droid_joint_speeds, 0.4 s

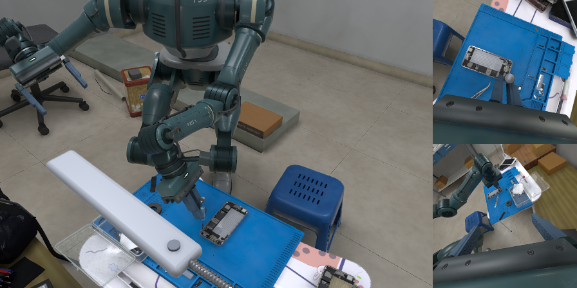R joints 21 51 3 117 -84 84 -13, 435 -238 756, 34 72 -60, 78 -57 -24, 110. L joints 50 -14 -16 52 -27 -104 85, 599 135 569, 15 47 -87, 94 -33 -1, 9. Torso joints 100. Camera 1133 235 1196, -78 -9 -61, -13 99 2

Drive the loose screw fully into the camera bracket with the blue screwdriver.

[0.00, 0.00, 0.00, 0.00, 0.00, 0.00, 0.00, 0.00, 0.20, -0.06, 0.11, -0.39, -0.02, 0.02, 0.34, 1.00, 0.000]
